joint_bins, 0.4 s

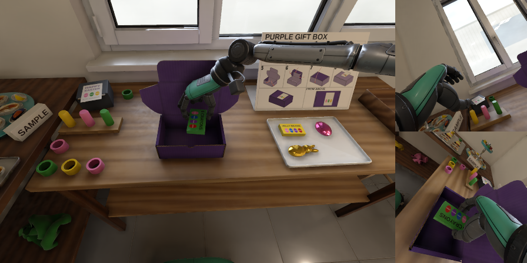R joints 107 34 -108 86 123 -47 -45, 542 -32 131, 1 0 -100, 14 99 0, 50, tips 15 14 124, 24 79 126, 6 79 125, -10 42 56, -22 42 51. L joints -42 31 57 132 130 -27 -56, 399 410 263, 80 -30 -53, -55 -1 -83, 55, tips 15 -12 124, 21 -82 126, 4 -82 126, -13 -83 121, -27 -85 109. Torso joints 215. Base. Head -3 40. Camera 153 -5 501, 66 -5 -75, -6 -100 1

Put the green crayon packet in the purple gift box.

112 94 134 93 134 124 110 92 128 128 128 128 128 128 128 128 128 128 128 128 128 128 128 128 128 128 128 128 128 128 148 128 128 128 128 128 128 128 128 128 128 128 128 128 128 128 128 128 128 128 128 128
